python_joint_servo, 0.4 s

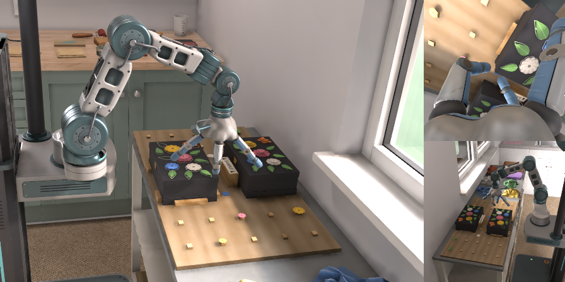R joints 83 -87 18 104 1 59 -72, 450 -144 144, -2 -1 -100, 27 96 -2, 26, tips 0 -23 157, 123 0 139, 0 23 157, -124 0 138. Torso joints 534. Base. Camera 46 -1431 837, 26 87 -42, 96 -25 7
arm.servo_j([1.456, -1.527, 0.309, 1.813, 0.025, 1.038, -1.251])
arm.gripper.move(0.026)
arm.move_thumb(0.000, -0.023, 0.157)
arm.move_index(0.123, 0.000, 0.139)
arm.move_middle(0.000, 0.023, 0.157)
arm.move_ring(-0.124, 0.000, 0.138)
torso.move(0.534)
base.move(0.000, 0.000, 0.000)

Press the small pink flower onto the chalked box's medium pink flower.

arm.servo_j([1.421, -1.301, 0.493, 1.650, 0.007, 1.000, -1.450])
arm.gripper.move(0.016)
arm.move_thumb(0.000, -0.018, 0.154)
arm.move_index(0.121, 0.000, 0.141)
arm.move_middle(0.000, 0.013, 0.153)
arm.move_ring(-0.119, 0.000, 0.143)
